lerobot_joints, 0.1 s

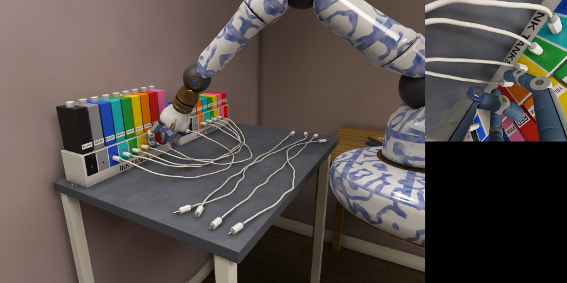R joints -25 46 -10 88 -13 13 29, 702 171 54, 57 3 -82, 82 4 57, 33, tips 0 28 102, 19 11 146, -20 11 147. Torso joints 536. Base. Camera 36 803 352, 57 -76 -31, -81 -59 -4
{"j1.pos": -24.7, "j2.pos": 45.7, "j3.pos": -9.5, "j4.pos": 88.5, "j5.pos": -13.2, "j6.pos": 13.0, "j7.pos": 29.4, "grip.pos": 23, "thumb_x.pos": 0.0, "thumb_y.pos": 28.3, "thumb_z.pos": 102.4, "index_x.pos": 19.4, "index_y.pos": 10.7, "index_z.pos": 146.4, "middle_x.pos": -19.9, "middle_y.pos": 10.9, "middle_z.pos": 146.9, "t1.pos": 536.1, "forward.pos": 0.0, "left.pos": 0.0, "turn_left.pos": 0.0}

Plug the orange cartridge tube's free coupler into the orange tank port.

{"j1.pos": -24.6, "j2.pos": 45.7, "j3.pos": -9.5, "j4.pos": 88.3, "j5.pos": -13.2, "j6.pos": 13.1, "j7.pos": 29.4, "grip.pos": 17, "thumb_x.pos": 0.0, "thumb_y.pos": 28.2, "thumb_z.pos": 102.5, "index_x.pos": 11.4, "index_y.pos": 6.7, "index_z.pos": 147.4, "middle_x.pos": -11.9, "middle_y.pos": 6.9, "middle_z.pos": 146.9, "t1.pos": 536.1, "forward.pos": -0.1, "left.pos": 0.0, "turn_left.pos": 0.0}
